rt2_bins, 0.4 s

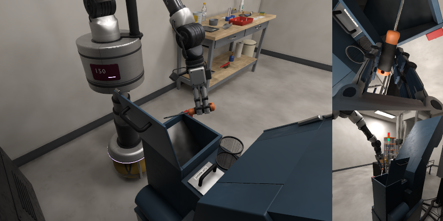R 453 464 1061, 19 22 -96, -98 3 -19, 32. Camera 1033 359 1485, -79 -4 -61, -4 100 -2

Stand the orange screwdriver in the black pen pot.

0 166 159 155 171 116 87 255
